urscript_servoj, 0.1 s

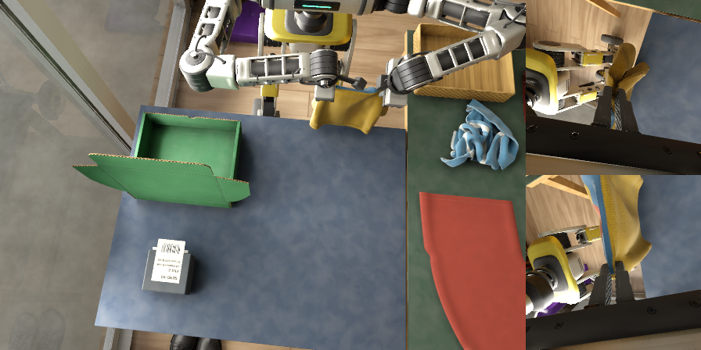R joints 96 13 -78 104 116 -89 7, 286 51 230, -30 18 -94, 95 -2 -31, 8. L joints 122 56 -106 122 -53 96 -26, 290 201 231, -31 -4 -95, 95 -2 -31, 7. Torso joints 379. Base. Camera 855 -78 1220, -29 -3 -96, -8 100 0
servoj([1.6758, 0.2229, -1.3668, 1.8180, 2.0205, -1.5590, 0.1254]) # right
rq_move(238) # right
servoj([2.1212, 0.9821, -1.8530, 2.1275, -0.9186, 1.6710, -0.4616]) # left
rq_move(238) # left
set_torso([0.379])
set_base([0.000, 0.000, 0.0000])

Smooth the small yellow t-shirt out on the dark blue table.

servoj([1.6769, 0.2232, -1.3664, 1.8192, 2.0205, -1.5585, 0.1277]) # right
rq_move(237) # right
servoj([2.1210, 0.9816, -1.8527, 2.1263, -0.9185, 1.6722, -0.4632]) # left
rq_move(237) # left
set_base([0.000, 0.000, -0.0001])
